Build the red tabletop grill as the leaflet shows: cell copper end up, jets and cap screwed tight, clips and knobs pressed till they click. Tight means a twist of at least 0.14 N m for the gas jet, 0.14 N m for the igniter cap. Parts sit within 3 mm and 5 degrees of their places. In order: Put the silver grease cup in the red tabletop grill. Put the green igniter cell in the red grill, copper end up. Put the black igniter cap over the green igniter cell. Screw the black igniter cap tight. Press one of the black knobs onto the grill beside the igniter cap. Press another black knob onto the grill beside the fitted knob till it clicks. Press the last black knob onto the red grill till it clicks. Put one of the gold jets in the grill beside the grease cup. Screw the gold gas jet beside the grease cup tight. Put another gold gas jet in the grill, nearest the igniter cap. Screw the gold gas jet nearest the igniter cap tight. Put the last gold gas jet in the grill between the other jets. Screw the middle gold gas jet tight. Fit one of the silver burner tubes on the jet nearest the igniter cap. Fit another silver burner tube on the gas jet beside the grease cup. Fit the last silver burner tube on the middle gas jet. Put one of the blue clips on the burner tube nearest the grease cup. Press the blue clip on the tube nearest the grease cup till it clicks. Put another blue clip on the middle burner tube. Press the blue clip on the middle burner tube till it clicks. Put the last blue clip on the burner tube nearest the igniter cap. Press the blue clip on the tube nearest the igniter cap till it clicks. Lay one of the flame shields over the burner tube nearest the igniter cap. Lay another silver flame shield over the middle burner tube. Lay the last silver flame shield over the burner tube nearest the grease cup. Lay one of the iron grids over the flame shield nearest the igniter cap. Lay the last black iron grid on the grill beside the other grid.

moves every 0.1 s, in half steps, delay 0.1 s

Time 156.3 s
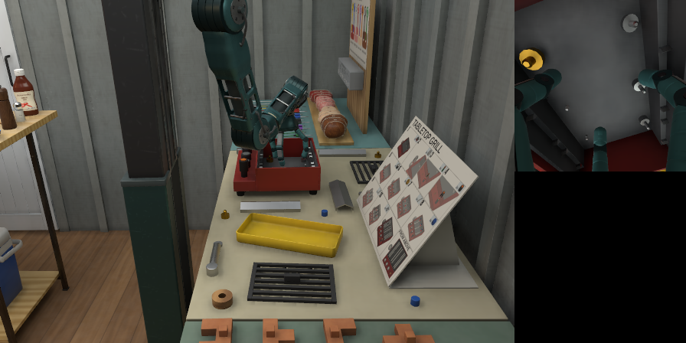C523 R523636608509599490565486425101t500441653i551529653m449529653e494594547

R504516524
R504530541499500498500
R492528531
R481518507
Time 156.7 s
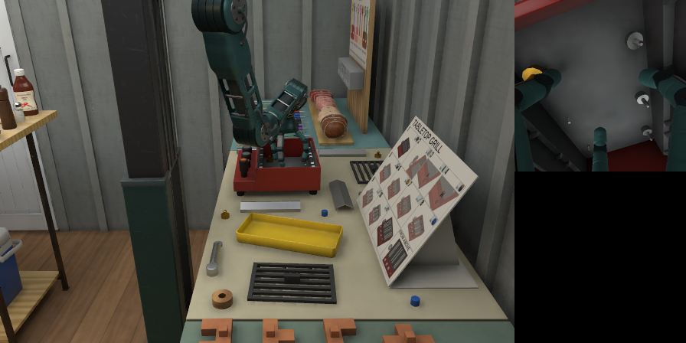C523 R523640613510599489564485425102t500441653i551529653m449529653e495593550

R481508490
R483504483
R481504481
R479504484t500494500
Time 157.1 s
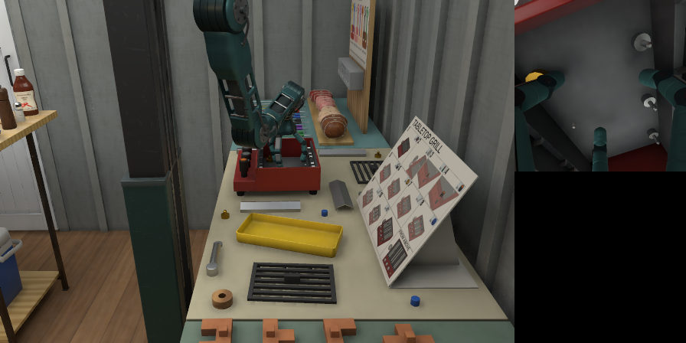C523 R521641612510599490563486424098t500446653i551529653m449529653e493594548

R480502490
R482502496t500491499
R483502500t500489499
R485500501t500487499
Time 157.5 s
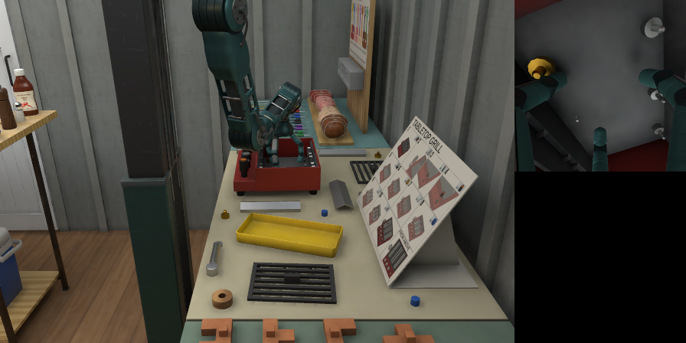C523 R518641610510599489564485424096t500449652i551529653m449529653e492595547

R492490490t500485499
R504480482t500484499
R526474491t500486499
R543478506
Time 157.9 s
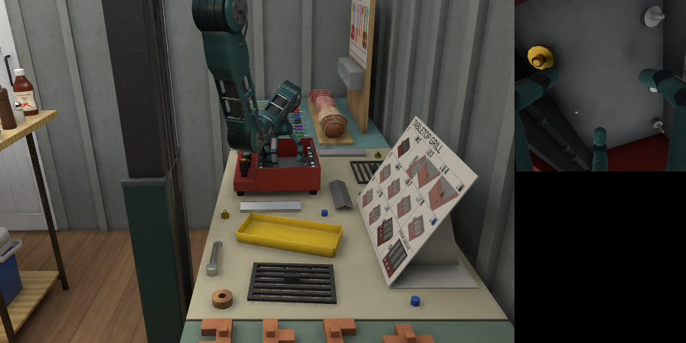C523 R518639607510599489564485425105t500435652i551529653m449529653e491595545

R532498529t500502501
R508520542t500508501
R486526526t500509501
R478518504
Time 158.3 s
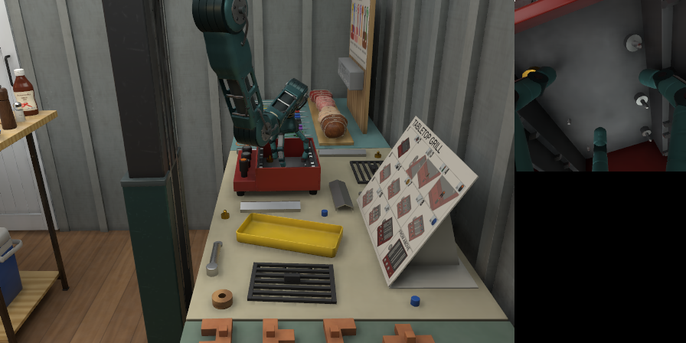C523 R523640613510599489565486425104t500437652i551529653m449529653e495593551

R479508488
R483506483
R483504481
R481504483t500494500
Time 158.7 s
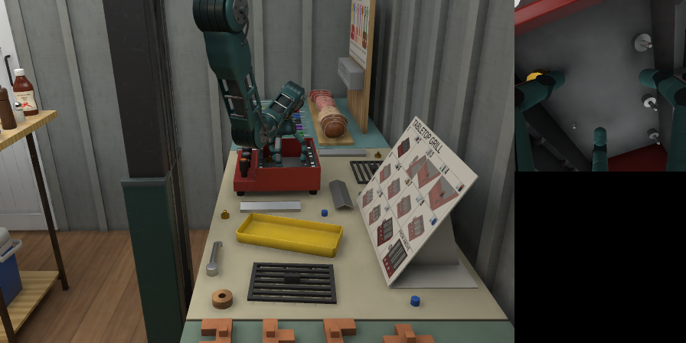C523 R521641612510599490563486424098t500446652i551529653m449529653e493594549

R480502490t500493500
R481502494498496501500t500491500
R482502498t500489500
R483500500t500487500
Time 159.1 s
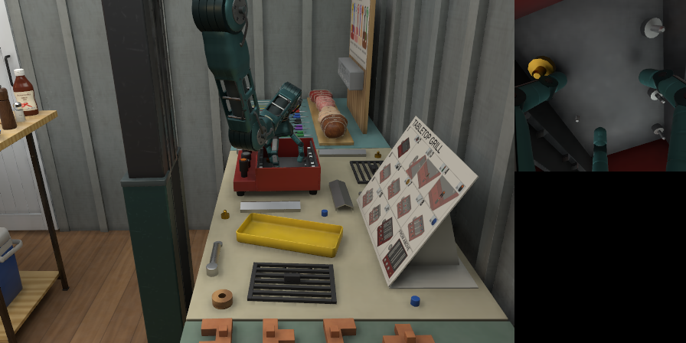C523 R519641610510599489564485425097t500448652i551529653m449529653e492594547

R492490490t500486500
R504482482t500484499
R528474490t500488499
R543478506t500496499
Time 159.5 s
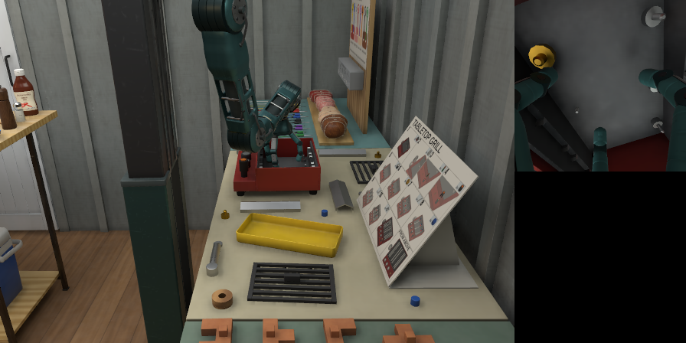C523 R518639607510599489565485425106t500435652i551529653m449529653e491595545

R533498528t500505500
R510522541t500508501
R487526528
R476516504
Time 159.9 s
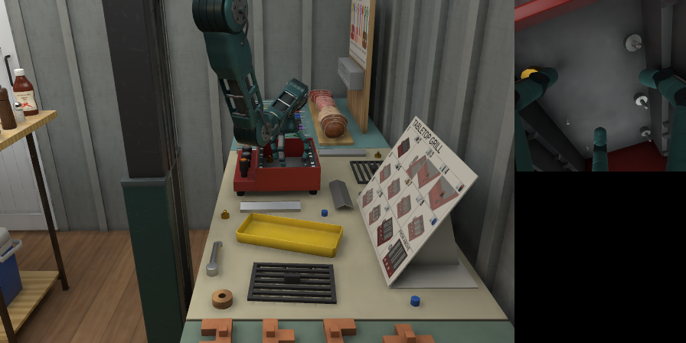C523 R523640613510599489565485425103t500439652i551529653m449529653e495593551

R479508488
R481506483
R483506483
R482504485t500493499
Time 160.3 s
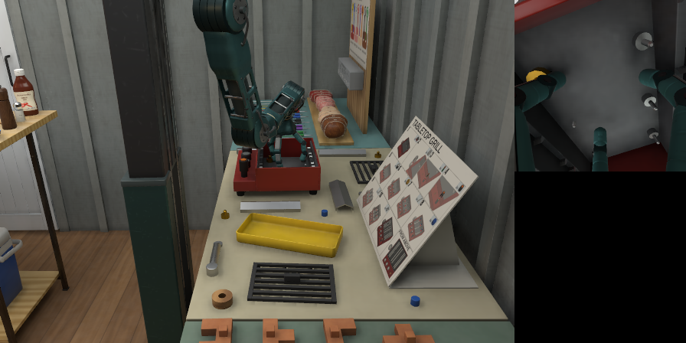C523 R521641612510599490564486424098t500447653i551529653m449530653e493594549

R482502492t500491499
R482502496t500490499
R483500500t500488500
R483498500t500486500
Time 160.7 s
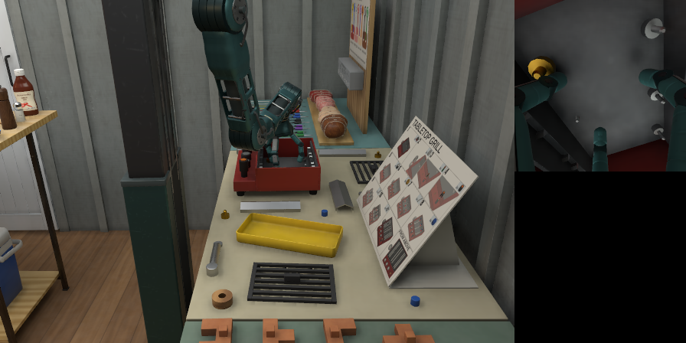C523 R519641610510599489564485425097t500448652i551529653m449530653e492594547

R492490490t500485500
R504480482t500484499
R522472490t500487499
R535474498t500494499
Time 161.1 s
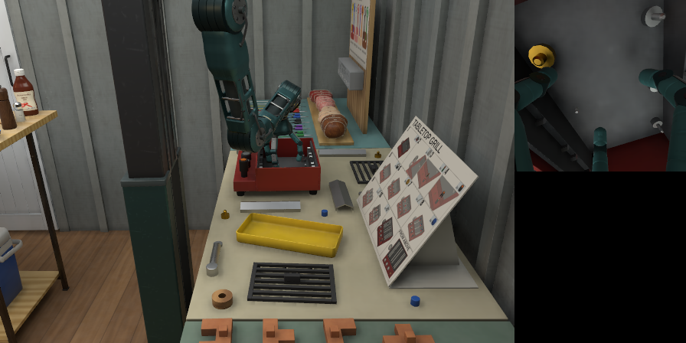C523 R519638607510599489565485425107t500433652i551529653m449530653e492595546

R529484503t500505501
Rt500509501
hold
hold
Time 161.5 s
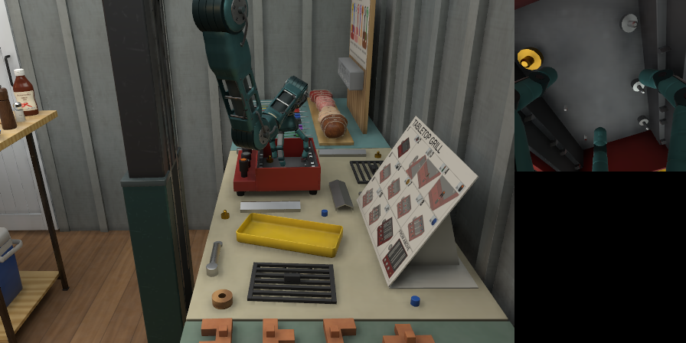C523 R523636608510599489565486425103t500438653i551529653m449530653e494594547

Rt500502500
hold
R502508512
R503522537501500502500
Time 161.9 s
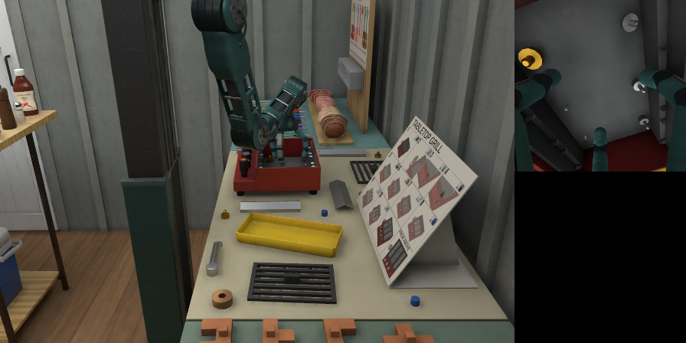C523 R523636608510599489565485425102t500441653i551529653m449530653e494594547

R497528539
R485522518
R480514497
R480508486
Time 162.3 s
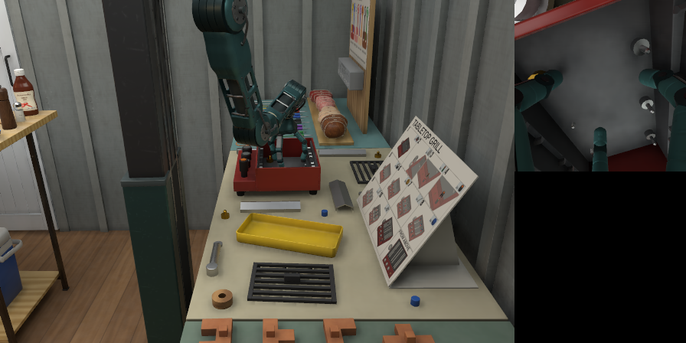C523 R522641614509599490564486425100t500444652i551529653m449530653e495593551

R481506481t500496500
R481506481t500494500
R481506488t500491500
R481504494t500490500
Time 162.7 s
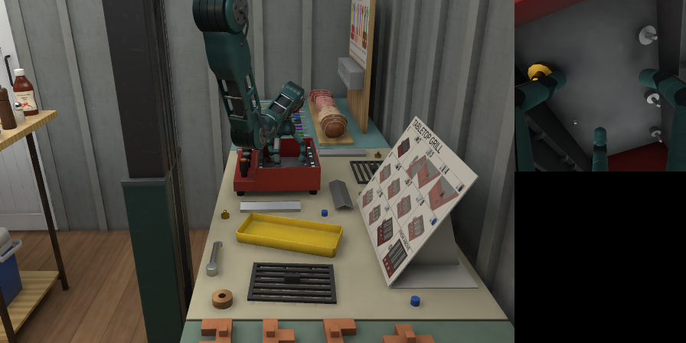C523 R519641611509599490564487424097t500447652i551529653m449530653e493594548

R482504498t500489500
R480504499t500486500
R485498493t500484500
R495488480t500482500
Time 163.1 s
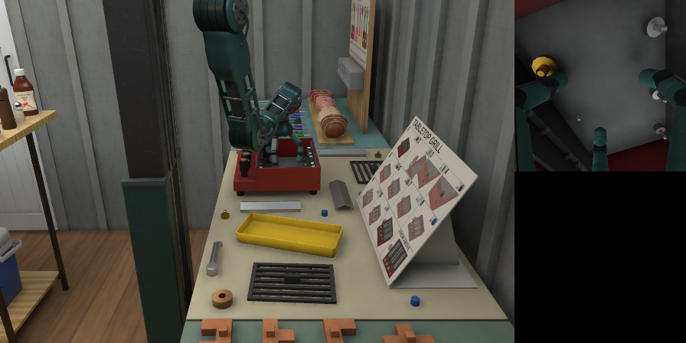C523 R517641609509599490564487425098t500446653i551529653m449530653e491595546

R515480484t500483499
R537476497
R541488519t500497499
R522512537t500507500
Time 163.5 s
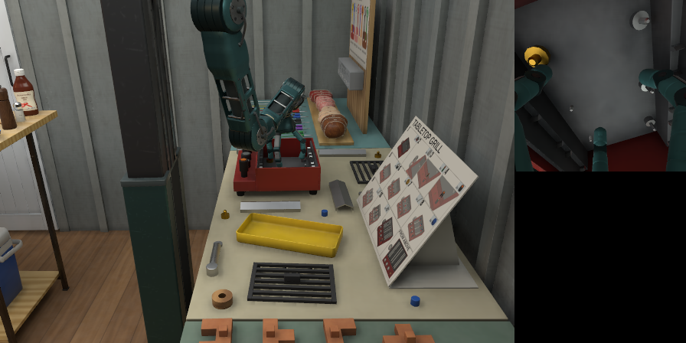C523 R522637608509599490565486425109t500430652i551529653m449530653e493594546

R497524535t500510501
R480522516t500509501
R477512495
R479508484
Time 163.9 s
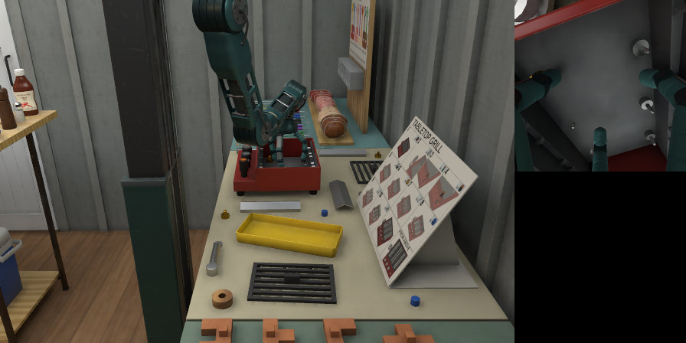C523 R522640614510599490564486425101t500442653i551529653m449530653e495593551

R480508480
R480506480
R478506487t500493500
R480504492t500492500
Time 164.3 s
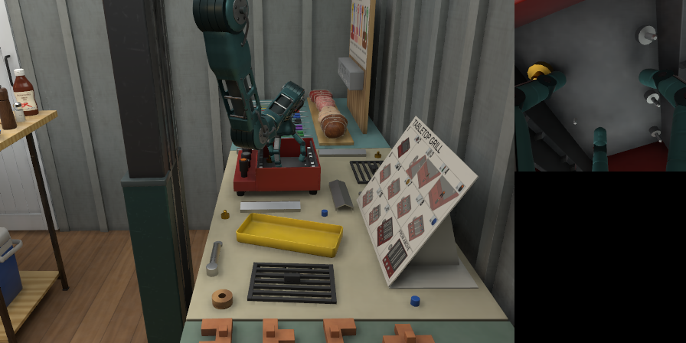C523 R520641611509599490564487424098t500447653i551529653m449530653e493594548

R482502498t500490500
R484502502t500488500
R488496496t500486499
R498486482t500484499
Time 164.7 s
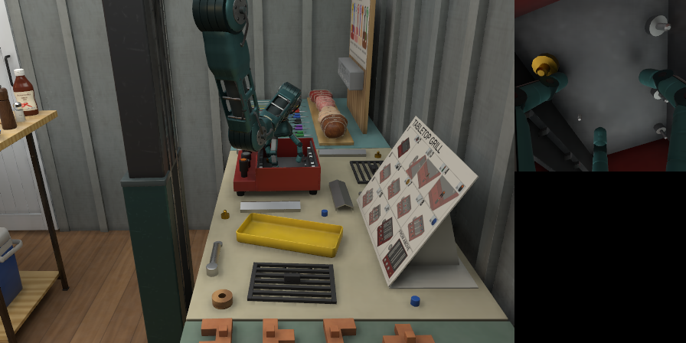C523 R517641610509599489564486425097t500448653i551529653m449530653e492595547

R515476484t500485499
R537474497t500491499
R540488518t500504501
R522512537t500508501
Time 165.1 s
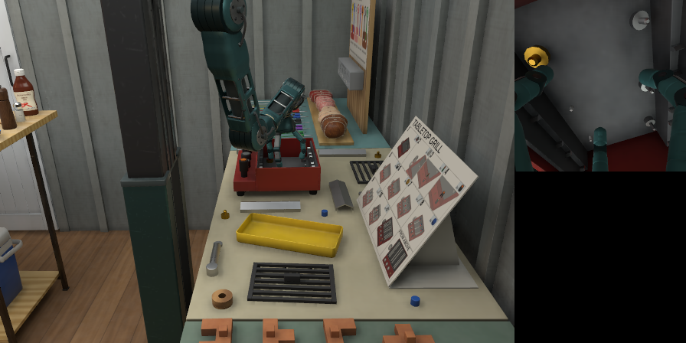C523 R523637609509599490565486425107t500433652i551529653m449530653e494594548

R497524535
R480520516t500504500
R477512495
R480508486
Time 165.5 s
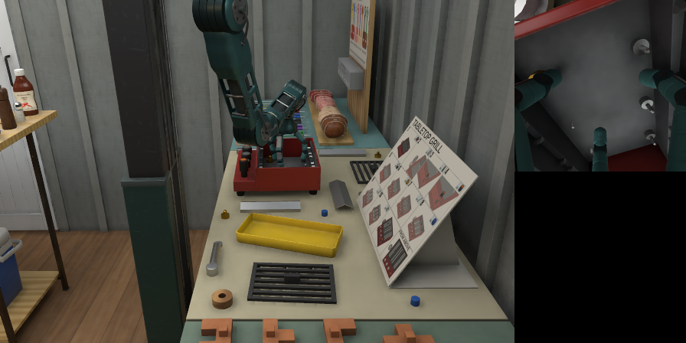C523 R522641614510599490564486424100t500444652i551529653m449530653e494593550

R481506481
R481506481t500494500
R481506488t500492500
R481504494t500491500
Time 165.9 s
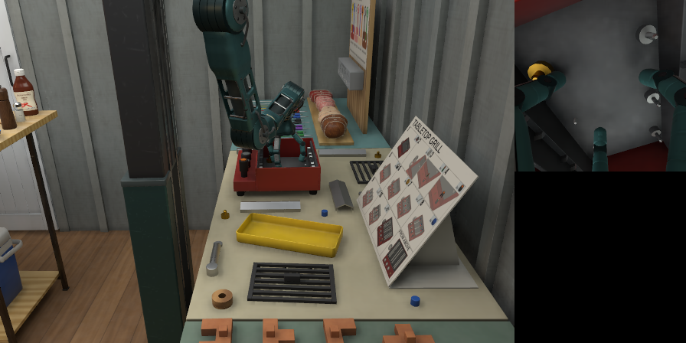C523 R520641611509599490564487424098t500447652i551529653m449530653e493594548

R482502498t500490500
R481502500t500488500
R485498495t500486500
R496488482t500484500
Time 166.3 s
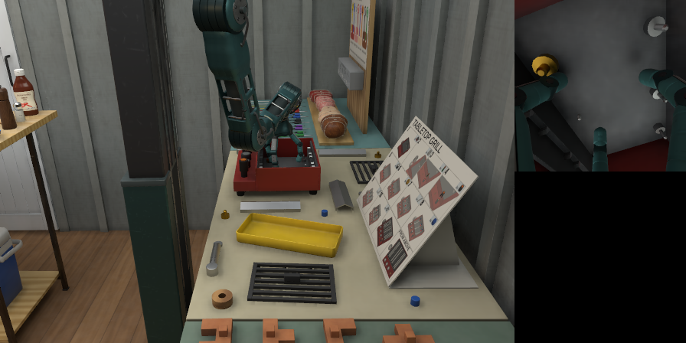C523 R518641610509599490564486425097t500449652i551529653m449530653e492595547

R513480483t500484499
R531474493500500500500t500490499
R534478501t500502500
Rt500508501
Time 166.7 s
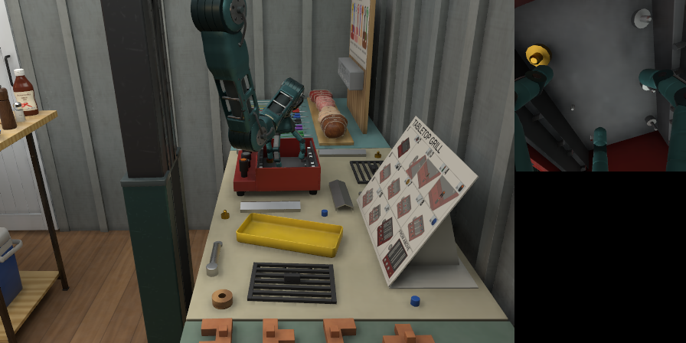C523 R521637608509599490565487425108t500431652i551529653m449530653e492595546

R504498501t500509501
hold
hold
R500500500
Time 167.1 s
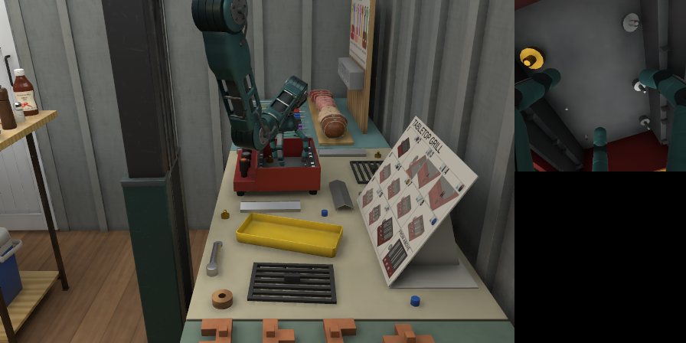C523 R522636608509599490565486425102t500440653i551529653m449530653e494594547

R501502504
R504516524
R504528541
R493528528
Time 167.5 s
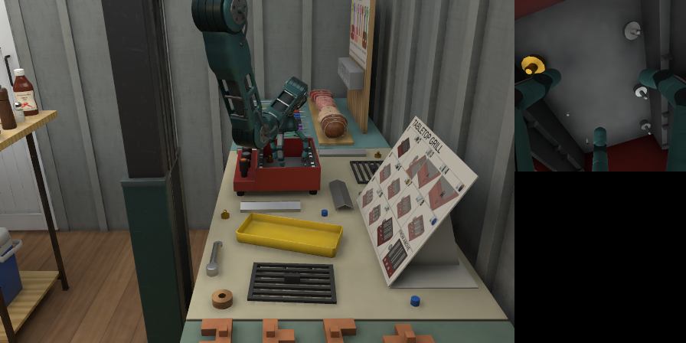C523 R523638611509599490565486425102t500441653i551529653m449530653e494594549

R481518507
R480508490
R481506483
R481506481
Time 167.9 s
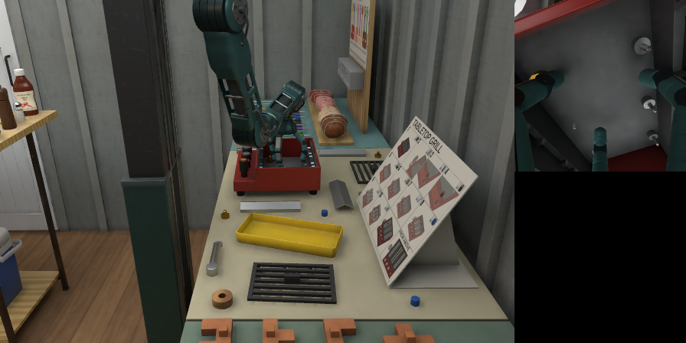C523 R521641613509599491563487424098t500446653i551529653m449530653e494594549

R479504484t500494500
R480504490t500492499
R483504495t500491499
R483502500498498501500t500489499
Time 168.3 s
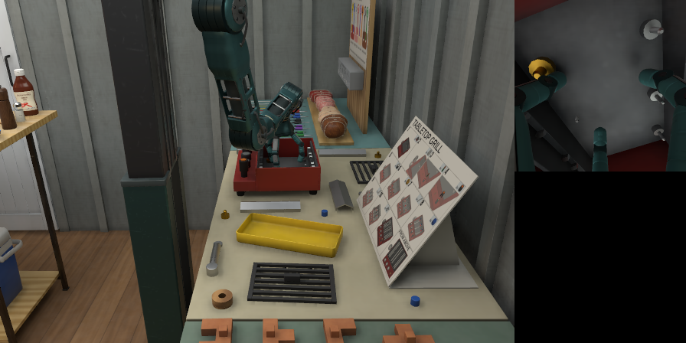C523 R519641610509599490564486424097t500448652i551529653m449530653e492594547

R485498499t500487500
R494490489t500485500
R506480481t500484500
R526474491t500487499
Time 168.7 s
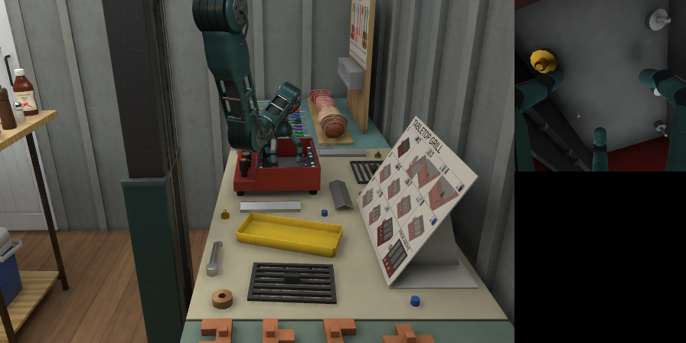C523 R518640608509599489564486425102t500440653i551529653m449530653e491595546

R541480507t500496499
R532500529t500506500
R510520541t500508501
R488524526t500507501
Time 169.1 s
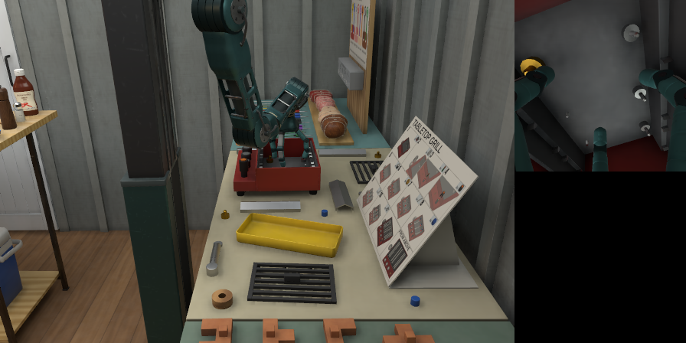C523 R523638611509599489565486425105t500436652i551529653m449530653e495593549

R476516504
R479508488
R481506483t500499500
R482506479t500497500
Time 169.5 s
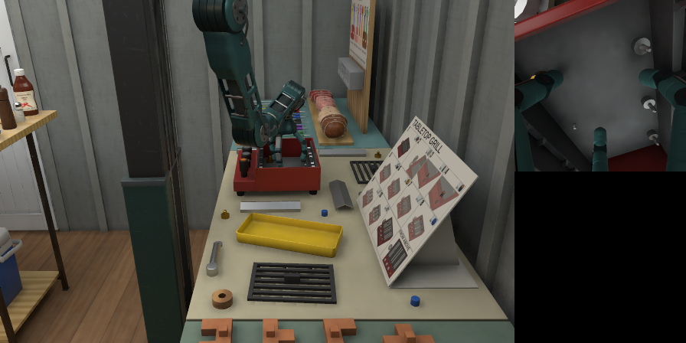C523 R522641613510599491563487424100t500444653i551529653m449530653e494593550

R479506482t500495500
R479504488t500493500
R482502496t500492500
R484502502t500490500
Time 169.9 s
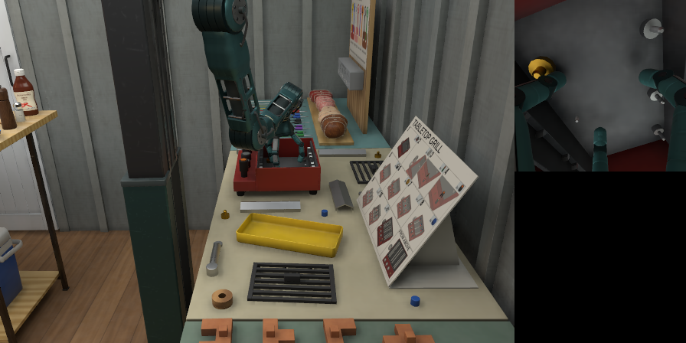C523 R519641610509599490564486424097t500447652i551529653m449530653e492594547

R485500501t500488500
R492490490t500486500
R505480479t500484499
R528474488t500487499
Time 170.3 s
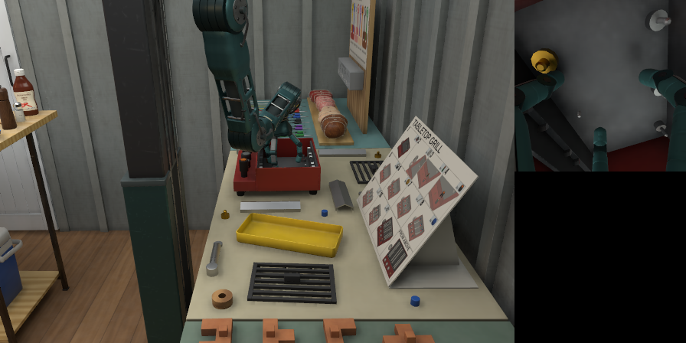C523 R517640608509599489564486425101t500441653i551529653m449530653e491595546

R543480506t500498500
R532500529t500506501
R508522542t500508501
R487524528
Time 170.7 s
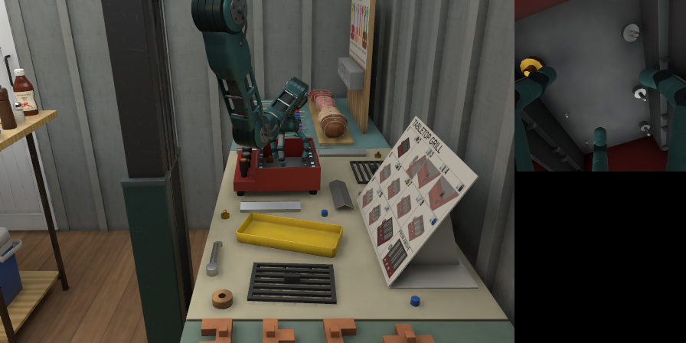C523 R523638611509599489565486425104t500437653i551529653m449530653e495593549

R476516504
R479508488
R483506481
R482506479t500497499
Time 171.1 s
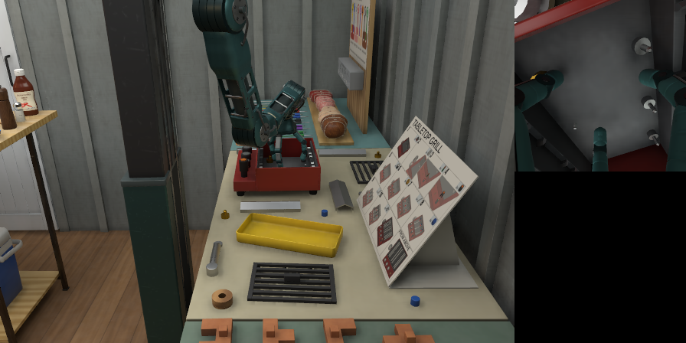C523 R522641614510599491563487424099t500444653i551529653m449530653e494593550

R481506481t500494499
R480504490
R482502496t500492500
R483502500t500490500
